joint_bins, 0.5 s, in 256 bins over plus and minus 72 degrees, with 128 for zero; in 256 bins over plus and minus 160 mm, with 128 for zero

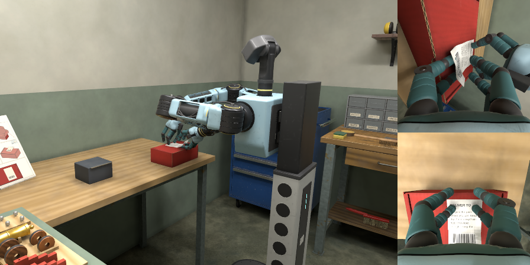R joints 101 9 -107 71 -92 70 -27, 591 -3 97, 34 1 -94, 3 -100 0, 33, tips 19 -25 131, 19 25 131, -19 24 131, -19 -24 131. L joints 96 13 -112 117 -149 90 115, 495 -6 103, 85 2 -53, 53 1 85, 22, tips 19 18 131, 19 -21 131, -19 -18 131, -19 18 131. Torso joints 622. Base. Camera -490 1178 508, 58 -78 -22, -80 -60 2

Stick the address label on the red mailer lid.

128 128 128 128 128 128 128 77 128 128 128 128 128 128 128 129 128 128 127 128 128 128 129 128 129 128 128 54 128 128 128 128 129 128 128 128 128 128 128 128 128 128 128 128
